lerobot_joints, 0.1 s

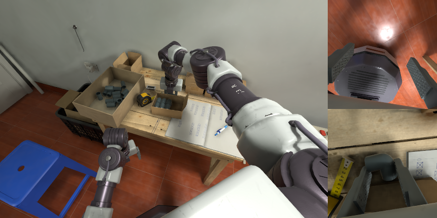R joints 82 23 -108 35 -66 6 143, 659 -348 600, 11 -8 -99, -60 -80 0, 44. L joints 16 -8 -31 89 6 -106 27, 445 -5 517, 0 0 -100, 0 -100 0, 104. Torso joints 519. Camera 124 -36 1226, 58 -29 -76, -45 -90 0
{"right_j1.pos": 82.0, "right_j2.pos": 23.4, "right_j3.pos": -107.8, "right_j4.pos": 35.0, "right_j5.pos": -66.2, "right_j6.pos": 6.0, "right_j7.pos": 142.7, "right_grip.pos": 42, "left_j1.pos": 15.7, "left_j2.pos": -7.7, "left_j3.pos": -31.1, "left_j4.pos": 89.2, "left_j5.pos": 5.6, "left_j6.pos": -106.5, "left_j7.pos": 26.5, "left_grip.pos": 100, "t1.pos": 519.0}

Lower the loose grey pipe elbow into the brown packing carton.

{"right_j1.pos": 83.9, "right_j2.pos": 25.0, "right_j3.pos": -106.4, "right_j4.pos": 38.2, "right_j5.pos": -68.3, "right_j6.pos": 4.6, "right_j7.pos": 143.6, "right_grip.pos": 36, "left_j1.pos": 15.6, "left_j2.pos": -7.7, "left_j3.pos": -31.2, "left_j4.pos": 89.3, "left_j5.pos": 5.6, "left_j6.pos": -106.5, "left_j7.pos": 26.6, "left_grip.pos": 100, "t1.pos": 519.0}
